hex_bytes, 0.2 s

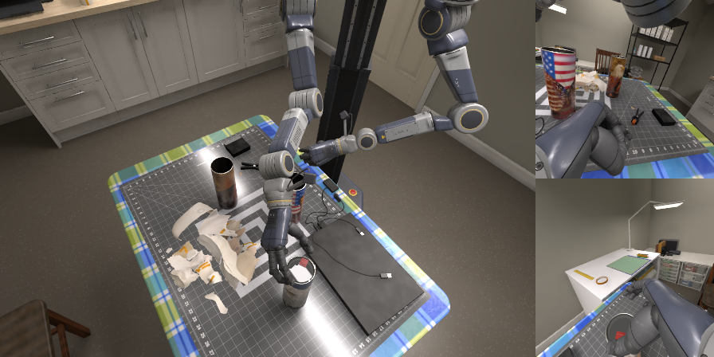R 75 663 286, 52 72 -46, -56 -12 -82, 83, tips 16 -2 124, 24 96 125, 6 96 125, -10 41 65, -22 39 60. L 131 808 796, -58 62 53, 74 13 66, 0, tips 21 -44 80, 18 -46 124, 6 -44 74, -10 -40 66, -22 -39 59. Camera 909, 0 77 63, 100 0 0

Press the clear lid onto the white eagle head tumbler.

81B8157D782078669E218800800800800800800800800800800800800800800800800800800800800800FFF800800800800800800800800800800800800800800800
